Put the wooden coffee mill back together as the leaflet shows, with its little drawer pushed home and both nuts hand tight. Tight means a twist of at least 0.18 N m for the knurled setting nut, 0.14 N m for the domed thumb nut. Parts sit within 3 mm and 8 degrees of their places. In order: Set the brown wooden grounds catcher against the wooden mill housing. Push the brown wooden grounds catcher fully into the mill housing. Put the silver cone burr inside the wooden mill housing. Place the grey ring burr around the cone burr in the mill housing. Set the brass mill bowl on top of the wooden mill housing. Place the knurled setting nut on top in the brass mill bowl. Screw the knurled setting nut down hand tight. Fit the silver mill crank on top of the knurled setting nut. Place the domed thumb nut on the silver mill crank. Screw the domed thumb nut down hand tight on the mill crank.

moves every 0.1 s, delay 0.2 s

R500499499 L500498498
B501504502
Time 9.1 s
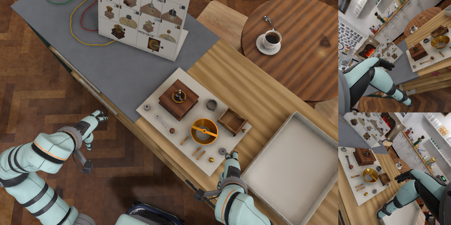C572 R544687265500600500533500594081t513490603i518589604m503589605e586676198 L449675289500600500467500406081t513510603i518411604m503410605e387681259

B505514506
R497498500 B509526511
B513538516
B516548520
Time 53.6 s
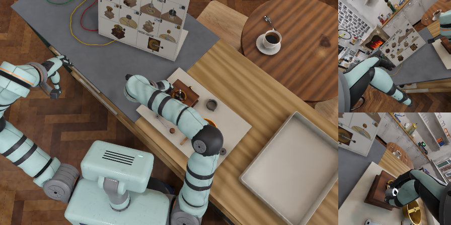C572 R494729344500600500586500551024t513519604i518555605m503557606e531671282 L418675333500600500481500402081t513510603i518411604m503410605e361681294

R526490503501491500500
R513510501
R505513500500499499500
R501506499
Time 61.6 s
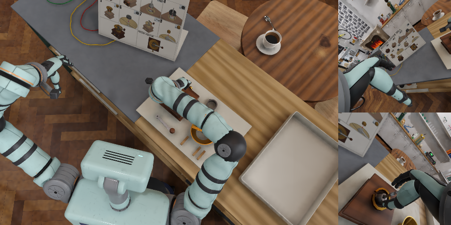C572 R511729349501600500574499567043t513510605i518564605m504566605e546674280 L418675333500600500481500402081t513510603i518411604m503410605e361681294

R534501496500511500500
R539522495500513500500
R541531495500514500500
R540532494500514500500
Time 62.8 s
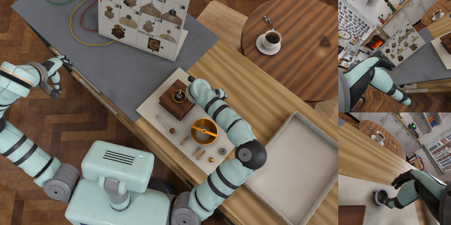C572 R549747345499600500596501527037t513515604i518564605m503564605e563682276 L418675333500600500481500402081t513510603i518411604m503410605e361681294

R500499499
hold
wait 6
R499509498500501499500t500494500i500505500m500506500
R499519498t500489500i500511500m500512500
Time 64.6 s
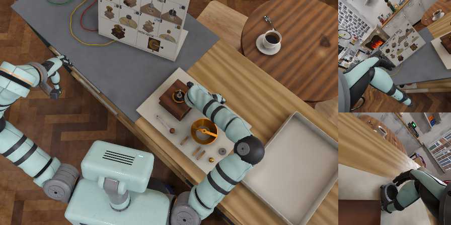C572 R549760345500600500596500527060t513503604i518575605m503575605e564687280 L418675333500600500481500402081t513510603i518411604m503410605e361681294

Rt500505500i500498500m500497500
Rt500507500i500495500m500495500
Rm500495500
Rt500506500i500495500m500495500
Rt500505500i500495500m500495500
Rt500504500i500495500m500495500
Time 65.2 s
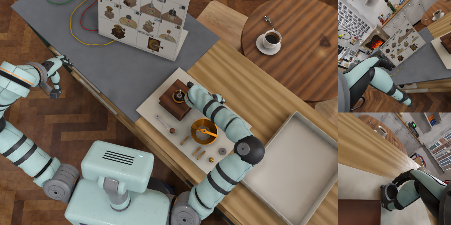C572 R549760345500600500596500527050t513509604i518571605m503571605e564687280 L418675333500600500481500402081t513510603i518411604m503410605e361681294

Rt500499500i500495500m500495500
Rt499500500i500499500m501500500
Rt500507500i500497500m500499500
Rt501514498i500494499m500498499
Rt501518497i500491498m500495499
Ri499490499
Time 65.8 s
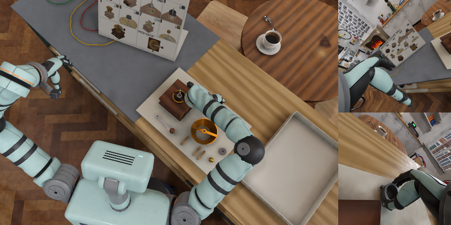C572 R549760345500600500596500527043t513511604i518566606m504567605e564687280 L418675333500600500481500402081t513510603i518411604m503410605e361681294

Rt501516497i499488498m500492498
Rm500492499
hold
Rm500493499
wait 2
R500484499
R500469499
R500456499
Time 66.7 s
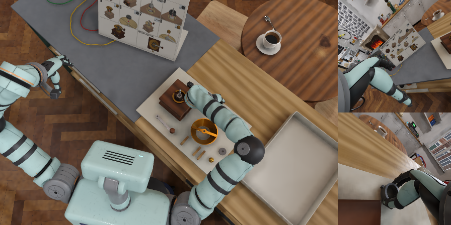C572 R549760345500600500596500527041t513513604i518566605m503566605e564687280 L418675333500600500481500402081t513510603i518411604m503410605e361681294

R499448499e495485490
R492447499500499500500e493487493
R484453501500496500500e491490498
R476463502500490500500e492494501
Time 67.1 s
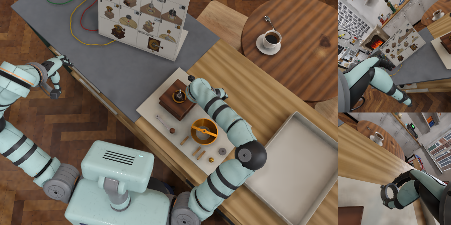C572 R549742345500600500596500527041t513513604i518566605m503566605e563680275 L418675333500600500481500402081t513510603i518411604m503410605e361681294

R470473502500484500500
R465479503500482500500
R461481503500482500500
R459482503500482500500
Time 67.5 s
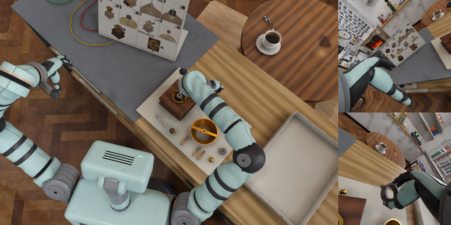C572 R539726346500600500591500541040t513513604i518566605m503566605e559676273 L418675333500600500481500402081t513510603i518411604m503410605e361681294

R461484503501482500500
R465492502501482501500
R471503502500483501500
R480523501500490500500t500517497
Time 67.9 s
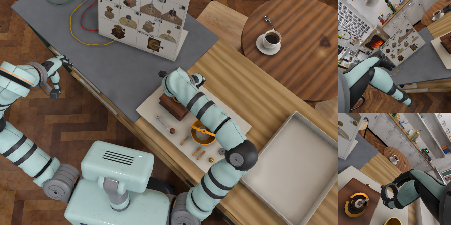C572 R523719347501600500579500562040t513513604i518566605m503566605e553673275 L418675333500600500481500402081t513510603i518411604m503410605e361681294

R488540500
R495540499500499501500
R499529499
R501516498
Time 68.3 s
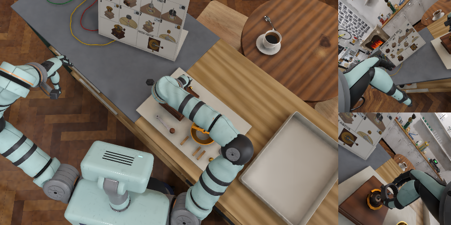C572 R511728348501600500565499576040t513513604i518566605m503566605e551676279 L418675333500600500481500402081t513510603i518411604m503410605e361681294

R501506498
R500501499
hold
hold
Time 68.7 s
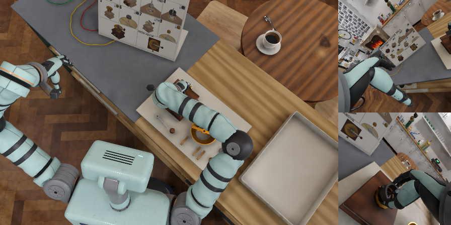C572 R511737348500600500565500576040t513513604i518566605m503566605e553680282 L418675333500600500481500402081t513510603i518411604m503410605e361681294

hold
R501498498
hold
hold
hold
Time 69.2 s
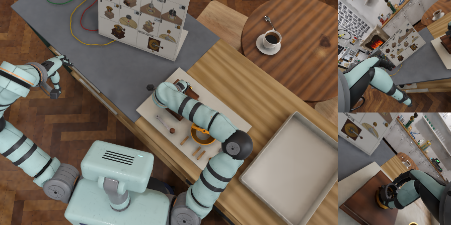C572 R511738348500600500565500576040t513513604i518566605m503566605e553680282 L418675333500600500481500402081t513510603i518411604m503410605e361681294

R500498498499501500500
R499499497498502499500
R500500498497502500500
R501502500494501504500
R502503500494500505500
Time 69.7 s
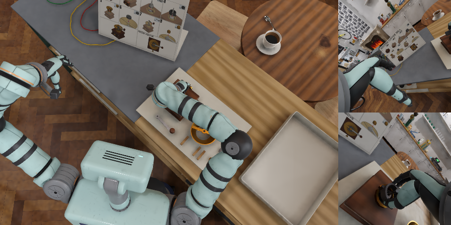C572 R511738348501600498566501575040t513513604i518566605m503566605e552680283 L418675333500600500481500402081t513510603i518411604m503410605e361681294

R502504499497500503500
R501502499
R501500500
R501499500501498499500
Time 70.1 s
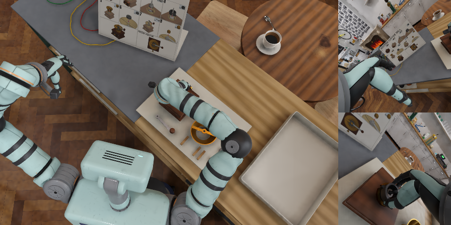C572 R511740348496600491566510574040t513513604i518566605m503566605e553681284 L418675333500600500481500402081t513510603i518411604m503410605e361681294

R500499499503494497500
R500498498504496497500
R500498497505503497500
R499499497504508497500
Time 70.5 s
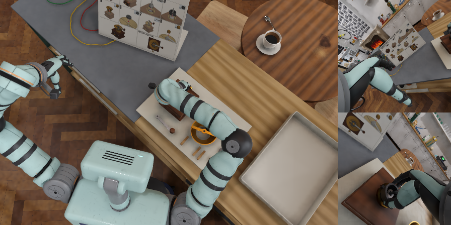C572 R511741348498600493563507577040t513513604i518565605m503566605e553682284 L418675333500600500481500402081t513510603i518411604m503410605e361681294

R499499498501509498500
hold
R500499498500497500500
R500500498500494500500
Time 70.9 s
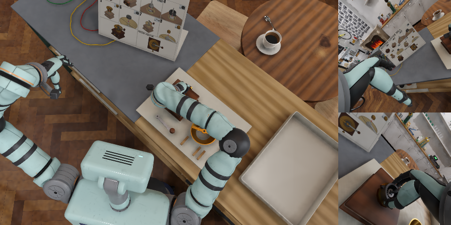C572 R511741348501600498570501571040t512513604i518565605m503566605e550680284 L418675333500600500481500402081t513510603i518411604m503410605e361681294

R500501498
R501502499
R501502499
R500501499
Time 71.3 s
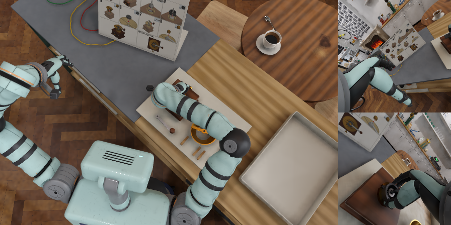C572 R511741347502600498567501574040t512513604i518565605m503566605e551681284 L418675333500600500481500402081t513510603i518411604m503410605e361681294

hold
hold
hold
R500498499
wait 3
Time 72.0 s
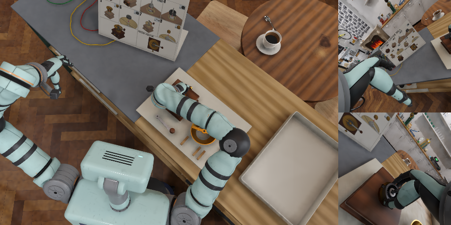C572 R511742348502600498567501574040t512513604i518565605m503566605e551681284 L418675333500600500481500402081t513510603i518411604m503410605e361681294

R501499499t501510499i500494500m501496499
R501500498t500502500i500499500m500499500
Rt500499500i500501500m500501500
Rt500499500i500502500m500502500
Rt500498500i500502500m500502500
R501500499t500498500i500503500m500503500
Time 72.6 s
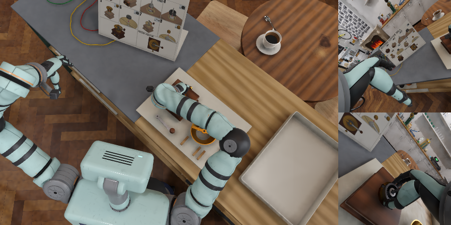C572 R511742347502600498567500574043t512511604i518566605m503567605e551681284 L418675333500600500481500402081t513510603i518411604m503410605e361681294

Rt500493500i500508500m500507500
Rt500495500i499509500m500508500
Rm501508500
Ri500501500m501505500
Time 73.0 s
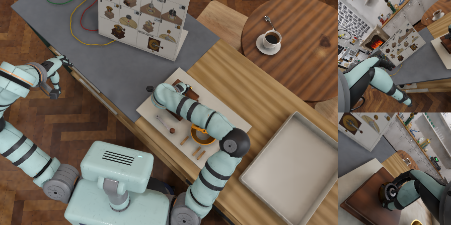C572 R511742347502600498567501574051t512507605i518571605m503571605e551681284 L418675333500600500481500402081t513510603i518411604m503410605e361681294

Rm500499500
hold
R500493498i500499500m500497500
R500480499
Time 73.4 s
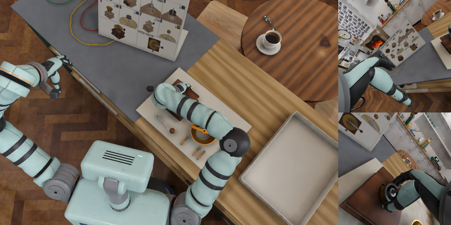C572 R511743348502600497567501574058t512505604i518575605m503576605e551681284 L418675333500600500481500402081t513510603i518411604m503410605e361681294

R503468496
R508462488500498500500
R514467478501495501500
R523487467501490501500
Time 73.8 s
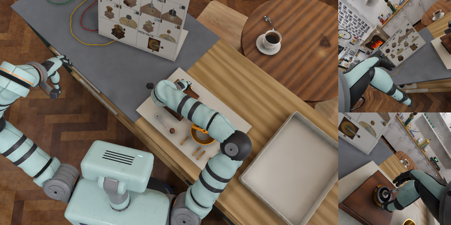C572 R511735347502600498567501574057t512505604i518574605m504574605e551678281 L418675333500600500481500402081t513510603i518411604m503410605e361681294

R529507460500487500500
R530516458500488500500
R529519458500488501500
R529519457499488501500e542533459
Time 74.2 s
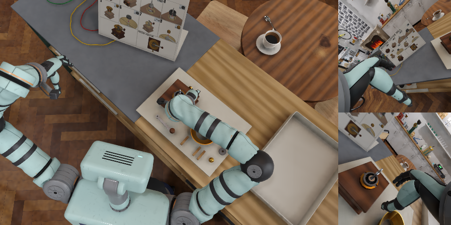C572 R522730332501600500554500584056t512505604i518574605m504574605e565677268 L418675333500600500481500402081t513510603i518411604m503410605e361681294

R527517460499489500500
R522514469500492500500
R515510478499494500500
R507505488499496500500
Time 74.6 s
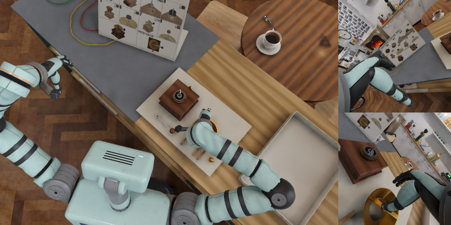C572 R535738316500600501539499592056t512505604i518574605m504574605e584690249 L418675333500600500481500402081t513510603i518411604m503410605e361681294

R502501495
hold
R500499498
hold
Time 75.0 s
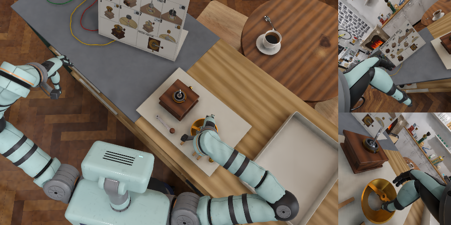C572 R538740311500600500535500594056t512505604i518574605m504574605e588696241 L418675333500600500481500402081t513510603i518411604m503410605e361681294

hold
hold
hold
R499506500t500505500i500495500m500496500
R500514500t500510500i500490500m500490500
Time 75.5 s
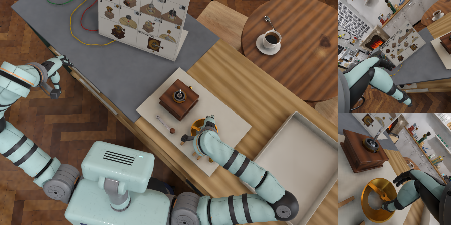C572 R538740311500600500535500594056t512505604i518574605m504574605e588696241 L418675333500600500481500402081t513510603i518411604m503410605e361681294

R500517499500499500500t500512500i500488500m500488500
R500516498t500502500i500498500m500499500
R500513499500500500500t501507499i500496499m500498499
R500509499t500502500i500497500m500497500
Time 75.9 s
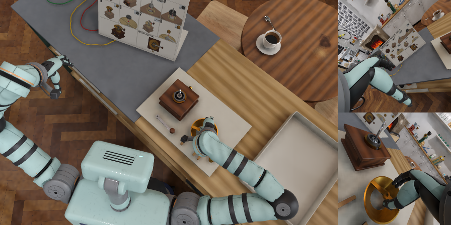C572 R538746311500600500534500594040t512513605i518565605m504566605e589697242 L418675333500600500481500402081t513510603i518411604m503410605e361681294

R499504499t500504500
Rt500501500i500499500m500500501
R500499499t501508499i500495500m500498500
Rt500501500i500499500m500499500
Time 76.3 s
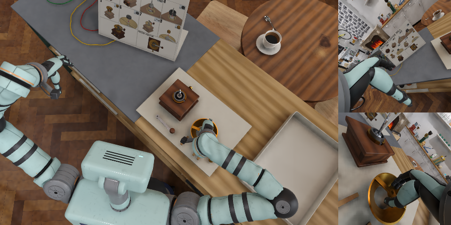C572 R538751311500600500534500594033t513517604i518562605m504562605e589698243 L418675333500600500481500402081t513510603i518411604m503410605e361681294

Ri500499500m500497499
Rt499502501i500496500m500495500
Rm500495500
Rt500504500m500496500
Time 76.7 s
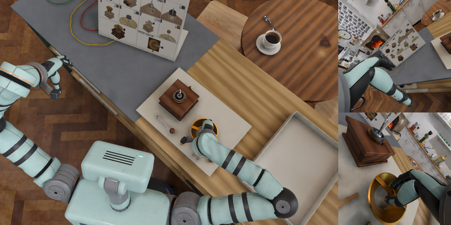C572 R538751311500600500534500594028t513520604i518559605m504561605e589698243 L418675333500600500481500402081t513510603i518411604m503410605e361681294

Rt500505500i500495500m500495500
Rt500505500m500495500
Rt500500499i500495500m500495500
Rt500499499i500495500m500495500
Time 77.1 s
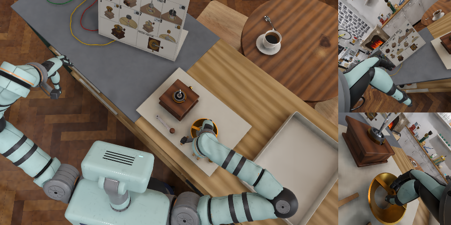C572 R538751311500600500534500594020t513523605i518555605m504555605e589698243 L418675333500600500481500402081t513510603i518411604m503410605e361681294

Ri500495500m500499500
Rt501507499i500499499
Rt501513498i500497498m500499499
Rt501514497i500496498m500497499
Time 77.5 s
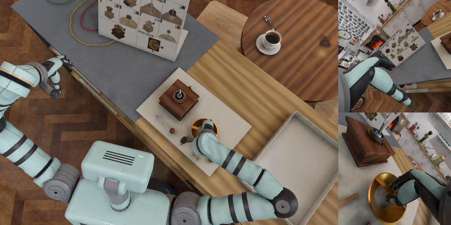C572 R538751311500600500534500594015t513523604i518550606m504551606e589698243 L418675333500600500481500402081t513510603i518411604m503410605e361681294

Rt500509498
Rm500496498
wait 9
R497486503
R494472508500502500500
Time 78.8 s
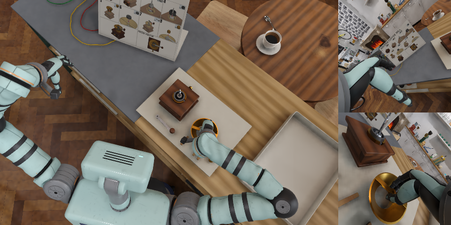C572 R538751311500600500534500594012t513526604i518550605m503551605e589698243 L418675333500600500481500402081t513510603i518411604m503410605e361681294

R488464517500505500500
R481460525500507500500e478470531
R478459528500508500500t500510497i499494498
R478459529501509499500t500511497i499493498
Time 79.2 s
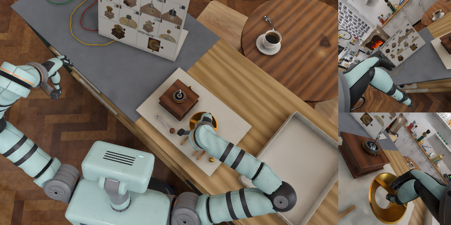C572 R534739317499600499539501592012t513526604i518550605m503552605e586693247 L418675333500600500481500402081t513510603i518411604m503410605e361681294

R479460529501509499500t501512496m500495498
R479460529501508500500
R479461529501508500500
R479463530501508500500t501511497i500493497
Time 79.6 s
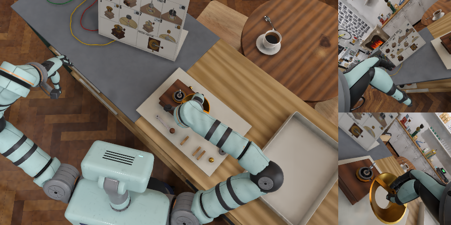C572 R526724329500600499550501587012t512526604i518550605m503552605e573680261 L418675333500600500481500402081t513510603i518411604m503410605e361681294

R478468531501509500500
R478480530501509500500
R486510520501506499500
R495536508
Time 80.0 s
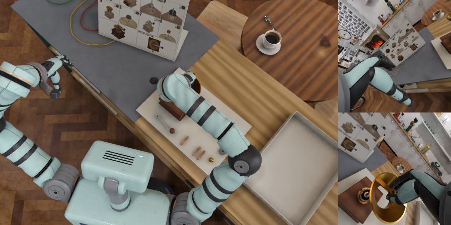C572 R515708342499600499561501579012t512526604i518549605m503552605e555672271 L418675333500600500481500402081t513510603i518411604m503410605e361681294

R500539501
R502529499
R501516498
R500506498
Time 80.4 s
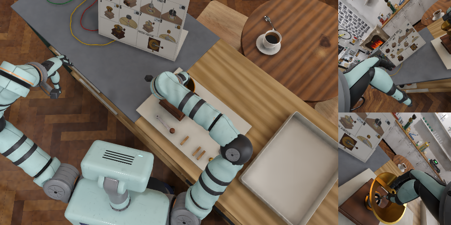C572 R511721348500600499565500576012t512526604i518549605m503551605e551675278 L418675333500600500481500402081t513510603i518411604m503410605e361681294

hold
hold
hold
hold
hold
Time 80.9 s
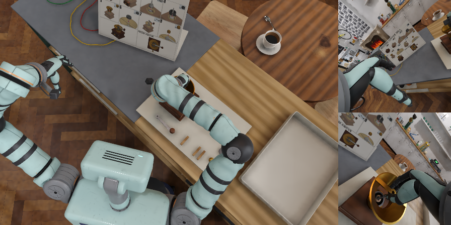C572 R511724348500600500565500576012t512526604i518549605m503551605e552677279 L418675333500600500481500402081t513510603i518411604m503410605e361681294

R500499499499501500500
R500499499498504500500
R499499499498505499500
R499499498
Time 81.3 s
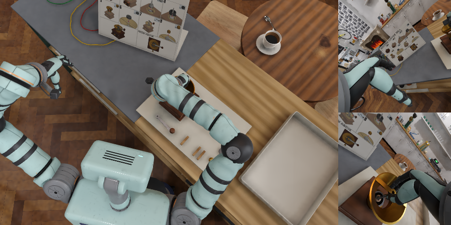C572 R511724348500600498566501575012t512526604i518549605m503551605e552677280 L418675333500600500481500402081t513510603i518411604m503410605e361681294

R500500498
R501500498
R501501499
R501503499
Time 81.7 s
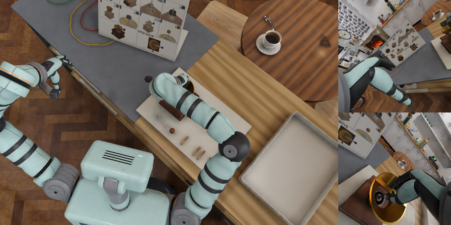C572 R511725348501600497569501573012t512526604i518549605m503551605e550676281 L418675333500600500481500402081t513510603i518411604m503410605e361681294

R500503499
R500501499
R500500499
R500499498
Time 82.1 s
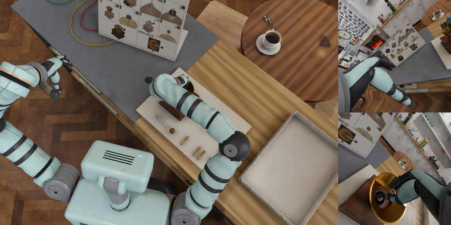C572 R511727348501600497568501573012t512526604i518549605m503551605e550677281 L418675333500600500481500402081t513510603i518411604m503410605e361681294

R500499497
R501499498
R502499499
hold
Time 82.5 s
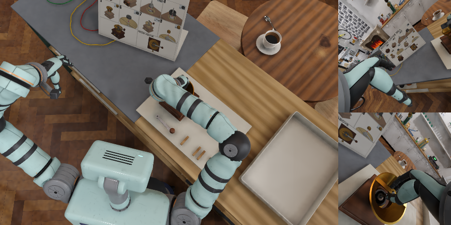C572 R511728348501600497569501573012t512526604i518549605m503551605e550677281 L418675333500600500481500402081t513510603i518411604m503410605e361681294

R501499499
R500501499
R499502499
hold
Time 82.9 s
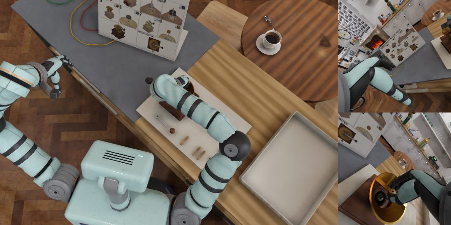C572 R511728348501600497569501573012t512526604i518549605m503551605e550677281 L418675333500600500481500402081t513510603i518411604m503410605e361681294

R500499498
R500499498
R501499498
R501499498
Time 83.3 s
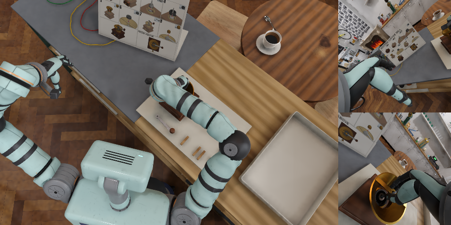C572 R511729348501600497569501573012t512526604i518549605m503551605e550678282 L418675333500600500481500402081t513510603i518411604m503410605e361681294

R501500498
R501499499
R501499500
hold
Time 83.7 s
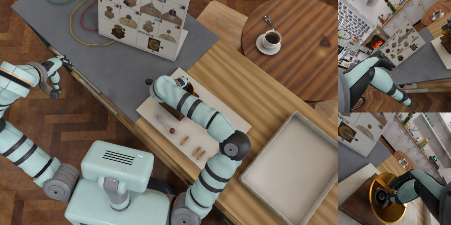C572 R511730348501600497568501573012t512526604i518549605m503551605e551678282 L418675333500600500481500402081t513510603i518411604m503410605e361681294

R500500498
R500502498
R500503499
R500504499
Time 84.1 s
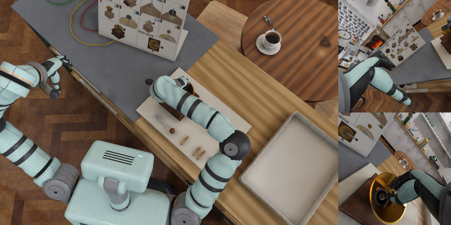C572 R511730348501600497569501573012t512526604i518549605m503551605e551678282 L418675333500600500481500402081t513510603i518411604m503410605e361681294

R500504498t502512496i499494498m501494497
R501503498
R501502499
R500501499
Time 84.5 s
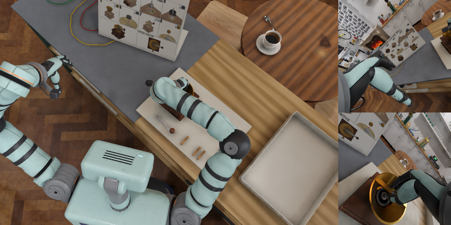C572 R511733348501600497568501573012t513526604i518549605m503551605e551679283 L418675333500600500481500402081t513510603i518411604m503410605e361681294

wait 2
Rt501510497i499495498m500496498
Rt500504499i500498499m500498499
Rt500499500i500501500m500501500
Rt500499500
Rt500498500i500502500m500502500
Rt500498500i500502500m500502500
Rt500496500i500505500m500505500
